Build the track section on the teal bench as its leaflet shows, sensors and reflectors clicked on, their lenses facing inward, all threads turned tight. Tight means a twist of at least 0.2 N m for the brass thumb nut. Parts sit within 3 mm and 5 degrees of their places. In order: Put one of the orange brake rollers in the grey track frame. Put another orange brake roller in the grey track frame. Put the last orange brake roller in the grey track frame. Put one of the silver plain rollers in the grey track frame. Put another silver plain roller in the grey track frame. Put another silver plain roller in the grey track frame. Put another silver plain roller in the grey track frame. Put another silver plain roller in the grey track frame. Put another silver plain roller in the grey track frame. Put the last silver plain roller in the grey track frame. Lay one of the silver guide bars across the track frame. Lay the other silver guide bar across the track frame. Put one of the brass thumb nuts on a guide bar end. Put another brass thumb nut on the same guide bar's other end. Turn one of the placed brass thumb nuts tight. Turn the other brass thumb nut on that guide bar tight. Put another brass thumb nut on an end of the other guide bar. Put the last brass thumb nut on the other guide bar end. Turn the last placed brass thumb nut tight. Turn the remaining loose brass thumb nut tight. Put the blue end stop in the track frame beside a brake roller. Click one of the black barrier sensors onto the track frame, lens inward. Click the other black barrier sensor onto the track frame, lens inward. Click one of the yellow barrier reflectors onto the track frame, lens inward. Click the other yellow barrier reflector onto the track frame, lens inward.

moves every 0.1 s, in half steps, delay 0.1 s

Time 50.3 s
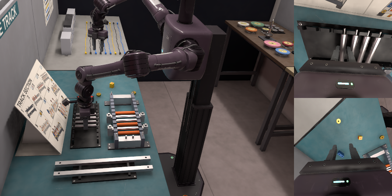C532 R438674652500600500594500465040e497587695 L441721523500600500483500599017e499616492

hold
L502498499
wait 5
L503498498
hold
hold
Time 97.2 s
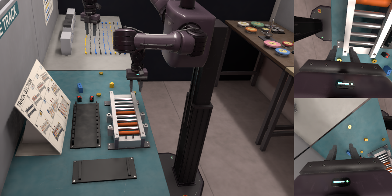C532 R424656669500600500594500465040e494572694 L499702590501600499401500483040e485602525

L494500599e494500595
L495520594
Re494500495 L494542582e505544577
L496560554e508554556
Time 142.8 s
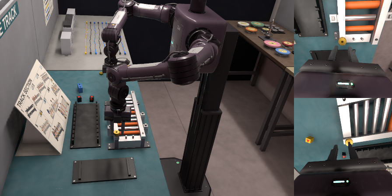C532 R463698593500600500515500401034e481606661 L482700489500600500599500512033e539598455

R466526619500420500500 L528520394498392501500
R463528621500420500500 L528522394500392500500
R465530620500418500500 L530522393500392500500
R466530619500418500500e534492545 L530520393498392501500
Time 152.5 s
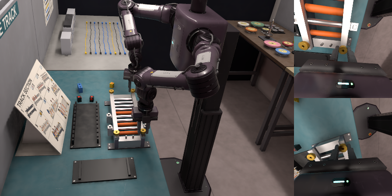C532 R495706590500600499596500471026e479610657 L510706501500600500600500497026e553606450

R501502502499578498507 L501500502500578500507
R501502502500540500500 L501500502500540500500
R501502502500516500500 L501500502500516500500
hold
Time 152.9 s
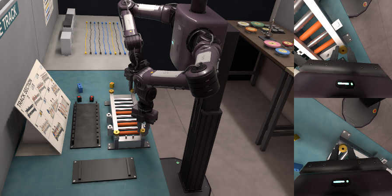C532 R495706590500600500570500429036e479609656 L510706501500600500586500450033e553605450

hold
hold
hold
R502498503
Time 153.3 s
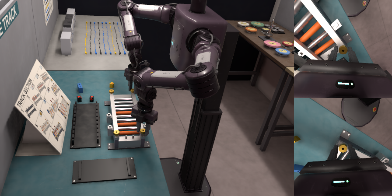C532 R495706590500600500570500428033e479609656 L510706501500600500586500449033e553605450

hold
hold
R501500502500454500500e497486495 L502500503500450500500
R501500502500406500500 L502500503500400500500
R501498502500392500500 L503498500500384500500e494500499
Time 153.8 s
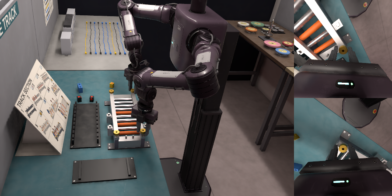C532 R495706590500600500585500448033e479607655 L510706502500600500596500473033e553606450

R501498502500390500500 L501498502500384500500
R503500500500390500500e497476485 L501498504500384500500
R502500503498390501500 L502498503500382500500
R502498503498390501500 L503498500498382501500
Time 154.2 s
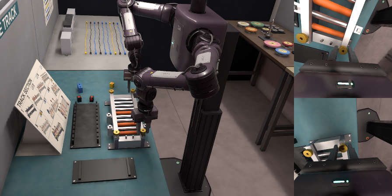C532 R495706590500600500596500528033e478602653 L510706502500600500581500558033e553607450

R502498503501390502500e498476487 L503498500498384501500
R501498502501390502500 L501500502500384500500
R503500500500390500500e499474488 L501500502501382502500e498498501
R501500502500390500500 L502500503500382500500
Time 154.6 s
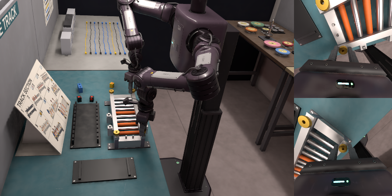C532 R495706590500600500552500585033e478598651 L510706501500600500517500599033e554608450

R501498502500390500500 L501498502500384500500
R502498503500390500500e501474484 L501498502500384500500
R502500503498390501500 L502498503500384500500
R501500502498390501500e500496497 L502498503500384500500
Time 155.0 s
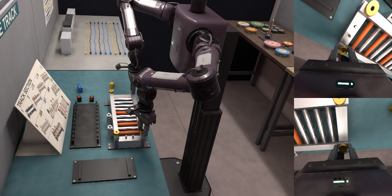C532 R495706590500600500471500596033e478593648 L510706501500600500433500575033e554608450

R501500502500392500500 L502498503500384500500
R502500503500392500500e500508503 L500498503500382500500
R501498502500390500500 L501500502500382500500
R502498503500390500500e500500500 L501498502500382500500e496500501
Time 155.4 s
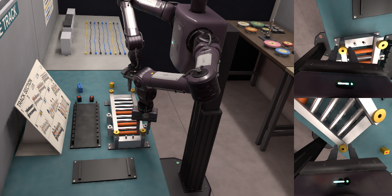C532 R495706590500600500409500542033e478592647 L510706502500600500400500495033e554609450

R501498502498390501500e501504504 L504498502500384500500
R502500503498390501500 L504498502500384500500
R501500502500390500500e498506501 L501498502500382500500
R501500502501390502500 L501498502500384500500
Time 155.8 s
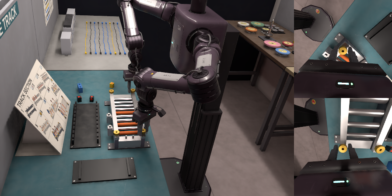C532 R495706591500600500413500451033e478592647 L510706501500600500451500413033e555610450

R501500502500398500485 L501500502500390500485
R501498502500428500500 L502500503500422500500
R502498503500462500500 L502498503500460500500
R502498503500484500500 L502498503500486500500
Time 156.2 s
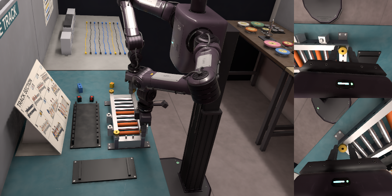C532 R495706590500600500457500410033e478590646 L510706501500600500514500401033e555611450

L501498502500496500500
R501500502
hold
L501498502500500500490
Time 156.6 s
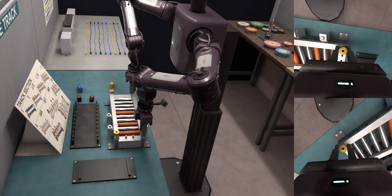C532 R495706590500600500463500407026e478589645 L510706502500600500521500402025e555611450

R501500502498500501490
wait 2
R501500502500548500500 L501498502500550500500e496494498
R501500502500598500500 L501498502500600500500
R501500502500614500500 L501498502498616501500
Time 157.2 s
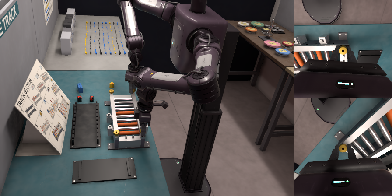C532 R495706591500600500433500426026e478592647 L510706502500600500484500401025e554610450

R501500502500616500500e498524518 L503498500498616501500
R501500502498616501500 L503498500500616500500e496492501
R501500502498616501500 L503498500500618500500
R501500502500614500500 L503498500498618501500
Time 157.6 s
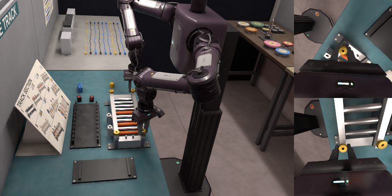C532 R495706591500600500400500505026e478598651 L510706502500600500413500450025e555609450

R500500500500614500500 L503498500498616501500
R500500500498614501500e502522513 L501498502497616500500e490496500
R500500500498616501500 L500498500498618501500
R500500500500616500500 L500498500500618500500
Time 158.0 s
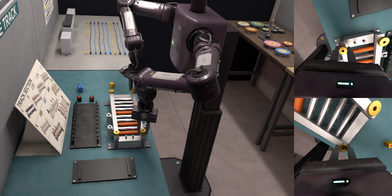C532 R496706591500600500440500580026e478603654 L510706502500600500407500537025e554609450

R500500500500614500500 L500498500498616501500e491492504
R500500500498616501500e503518508 L500498500498616501500
R501500502498616501500 L500498500498618501500
R501500502499614498500 L500498500500618500500
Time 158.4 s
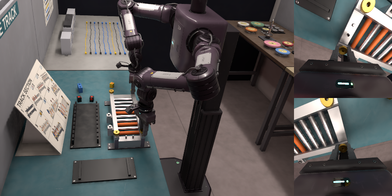C532 R495706590499600500513500599026e479607655 L510707502500600500460500592025e553608450

R501500502499616498500e503514508 L501498502500616500500
R501500502500616500500e498492497 L501498502498616501500
R501500502500614500500 L501498502498618501500
R501500502500614500500e501506502 L501498502500618500500e493494500
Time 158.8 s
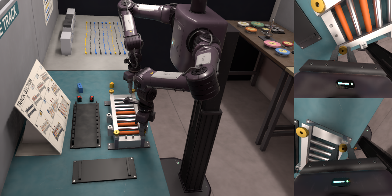C532 R495706590500600500585500553026e479609656 L510707502500600500546500589025e553607450

R501500502500616500500e497494500 L501498502500616500500
R501500502500616500500 L501498502498616501500
R501500502500614500500e501508504 L501498502498618501500
R501500502498614501500e499492498 L501498502500618500500
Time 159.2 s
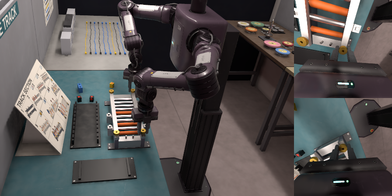C532 R495706590500600500591500458026e479610657 L510707502500600500600500508025e553606450

R501500502498608501510 L501498502500610500510
R501500502500576500507e500504500 L501498502498576501508
R501500502500540500500 L501498502498540501500
R501500502500516500500 L501498502500516500500
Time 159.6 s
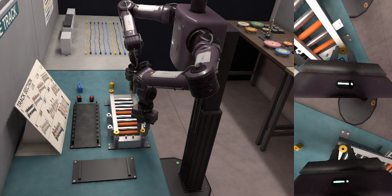C532 R495706590500600500553500415035e479610656 L510707501499600500587500451035e553606450

hold
hold
hold
hold
hold
